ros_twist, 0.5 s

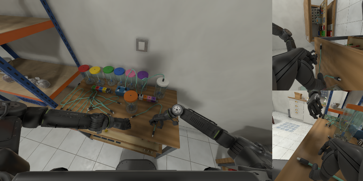R 354 -130 35, -43 19 -88, 38 92 1, 16, tips 14 20 90, 14 59 91, 6 37 63, -8 34 55, -18 33 50. L 368 62 92, 62 -35 -70, 50 87 0, 16, tips 14 -20 90, 14 -59 91, 5 -37 62, -8 -34 55, -18 -33 50. Base. Head 0 49. Camera 132 0 673, 66 0 -75, 0 -100 0

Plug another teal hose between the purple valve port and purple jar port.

right_twist: {linear: {x: 0.003, y: -0.002, z: -0.005}, angular: {x: 0.00, y: 0.01, z: 0.00}}
right_gripper: {position: 0.016}
right_thumb: {thumb_x: 0.000, thumb_y: 0.000, thumb_z: 0.000}
right_index: {index_x: 0.000, index_y: 0.000, index_z: 0.000}
right_middle: {middle_x: 0.000, middle_y: 0.000, middle_z: 0.000}
right_ring: {ring_x: 0.000, ring_y: 0.000, ring_z: 0.000}
right_little: {little_x: 0.000, little_y: 0.000, little_z: 0.000}
left_twist: {linear: {x: 0.000, y: -0.004, z: -0.001}, angular: {x: 0.00, y: 0.00, z: 0.00}}
left_gripper: {position: 0.016}
left_thumb: {thumb_x: 0.000, thumb_y: 0.000, thumb_z: 0.000}
left_index: {index_x: 0.000, index_y: 0.000, index_z: 0.000}
left_middle: {middle_x: 0.000, middle_y: 0.000, middle_z: 0.000}
left_ring: {ring_x: 0.000, ring_y: 0.000, ring_z: 0.000}
left_little: {little_x: 0.000, little_y: 0.000, little_z: 0.000}
cmd_vel: {linear: {x: 0.000, y: 0.000}, angular: {z: 0.000}}
head: {pan: 0.00, tilt: 0.00}
